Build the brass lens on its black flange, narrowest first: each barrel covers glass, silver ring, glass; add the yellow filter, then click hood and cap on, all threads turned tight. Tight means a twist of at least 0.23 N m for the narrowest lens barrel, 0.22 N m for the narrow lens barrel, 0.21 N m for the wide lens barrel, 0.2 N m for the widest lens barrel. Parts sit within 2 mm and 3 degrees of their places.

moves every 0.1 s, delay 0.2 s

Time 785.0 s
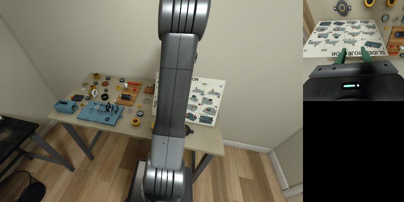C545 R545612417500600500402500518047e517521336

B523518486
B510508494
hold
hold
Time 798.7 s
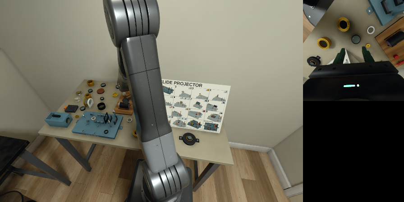C545 R483658384500600500431501573053e489523333

R471508511501509500500
R484513506500507500500
R494515502500505501500
R500510500
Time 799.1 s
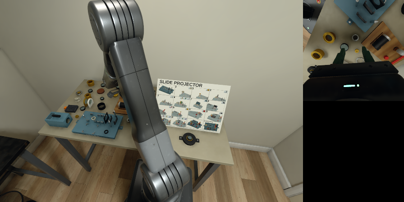C545 R466659391501600500443500582053e480527336

hold
hold
hold
hold
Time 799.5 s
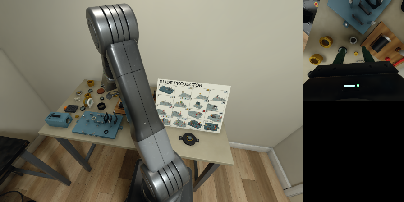C545 R464663392500600500447500585053e478529339

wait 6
R501505499
R501511499
R501519499
R501525498
